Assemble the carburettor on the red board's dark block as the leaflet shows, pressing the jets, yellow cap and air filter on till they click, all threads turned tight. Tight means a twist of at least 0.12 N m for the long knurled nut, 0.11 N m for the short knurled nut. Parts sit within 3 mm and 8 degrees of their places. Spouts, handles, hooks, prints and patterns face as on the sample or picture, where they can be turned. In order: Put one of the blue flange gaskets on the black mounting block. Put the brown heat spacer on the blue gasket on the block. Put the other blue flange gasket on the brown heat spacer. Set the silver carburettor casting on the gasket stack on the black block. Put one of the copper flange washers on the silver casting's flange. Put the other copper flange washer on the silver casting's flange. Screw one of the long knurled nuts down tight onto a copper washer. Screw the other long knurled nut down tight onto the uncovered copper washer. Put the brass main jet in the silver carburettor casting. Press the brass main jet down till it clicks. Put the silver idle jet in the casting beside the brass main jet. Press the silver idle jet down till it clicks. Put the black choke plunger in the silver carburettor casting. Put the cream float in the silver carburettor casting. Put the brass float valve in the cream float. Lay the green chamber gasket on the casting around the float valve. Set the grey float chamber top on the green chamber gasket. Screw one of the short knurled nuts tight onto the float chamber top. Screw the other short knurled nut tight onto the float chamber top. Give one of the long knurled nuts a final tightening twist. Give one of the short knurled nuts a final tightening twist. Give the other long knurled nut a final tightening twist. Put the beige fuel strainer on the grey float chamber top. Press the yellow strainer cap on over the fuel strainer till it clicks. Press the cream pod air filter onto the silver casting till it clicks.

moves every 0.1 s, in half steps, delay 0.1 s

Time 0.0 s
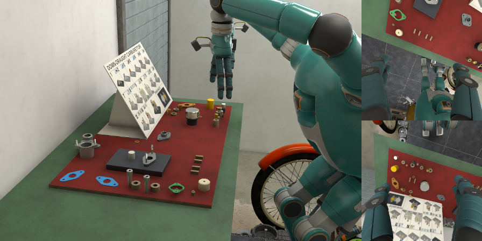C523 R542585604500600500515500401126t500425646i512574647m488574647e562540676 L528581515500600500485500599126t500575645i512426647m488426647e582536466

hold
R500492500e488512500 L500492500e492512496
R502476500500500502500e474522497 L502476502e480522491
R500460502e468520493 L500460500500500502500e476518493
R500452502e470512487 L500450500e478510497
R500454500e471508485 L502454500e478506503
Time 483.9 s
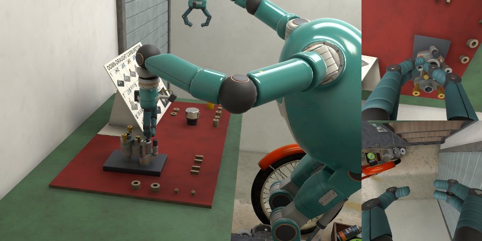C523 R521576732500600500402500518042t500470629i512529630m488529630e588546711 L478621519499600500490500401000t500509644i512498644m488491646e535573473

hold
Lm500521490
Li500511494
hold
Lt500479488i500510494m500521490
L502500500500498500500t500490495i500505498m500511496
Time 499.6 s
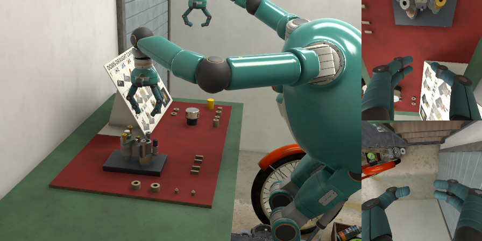C523 R521576732500600500402500518042t500470629i512529630m488529630e588546711 L474614550502600500402502518036t500527645i512474647m488474647e521568496

L536514597
L538512597
L540512594
L548512592500502502500
L553512589
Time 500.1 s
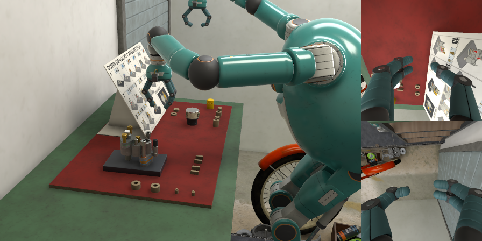C523 R521576732500600500402500518042t500470629i512529630m488529630e588546711 L484618577502600500402502519036t500527645i512474647m488474647e517571512

L559512582
L563512580
L565512580
L565512580500502500500
L565512580
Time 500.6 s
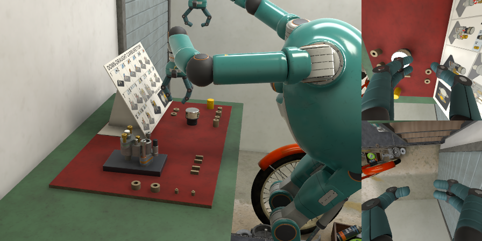C523 R521576732500600500402500518042t500470629i512529630m488529630e588546711 L500622600501600500402501519036t500527645i512474647m488474647e517574528

L565512582
L565512580
L566512580
L565512580500502502500
L565510580
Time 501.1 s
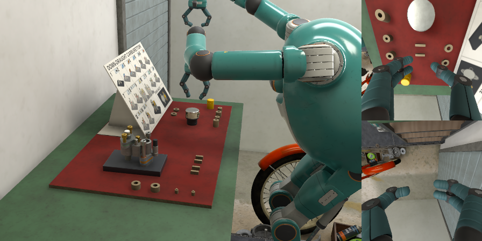C523 R521576732500600500402500518042t500470629i512529630m488529630e588546711 L518625622501600500402501520036t500527645i512474647m488474647e520576549

L562510576
L555514567
L535522543
L516528520
L505518506
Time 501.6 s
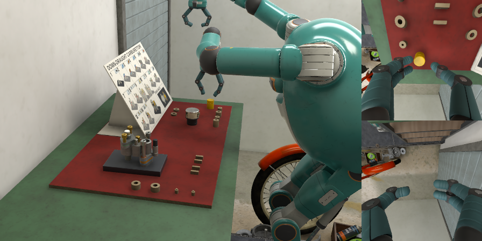C523 R521576732500600500402500518042t500470629i512529630m488529630e588546711 L533629641500600500402500521036t500527645i512474647m488474647e529576567

hold
hold
hold
hold
L500516500
L500530500500500502500
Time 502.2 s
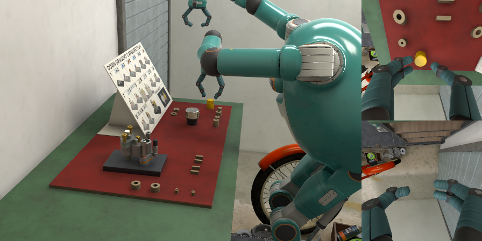C523 R521576732500600500402500518042t500470629i512529630m488529630e588546711 L533631641500600500402500521036t500527645i512474647m488474647e529577567

L500532500
L500526500
L500516500
hold
hold
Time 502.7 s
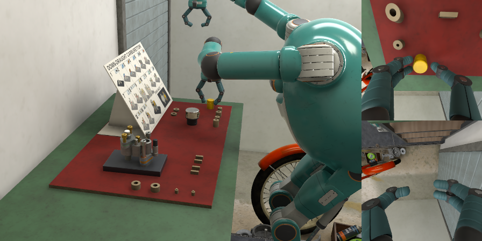C523 R521576732500600500402500518042t500470629i512529630m488529630e588546711 L533638641499600500402499521036t500527645i512474647m488474647e530581567

Lt500496500i500505499m500505499
Lt500495500i500506499m500506499
Li500506500m500506500
Lt500495500i500505500m500505500
Lt500495500i500504500m500504500
Li500505500m500505500
Lt500499500i500502500m500501500
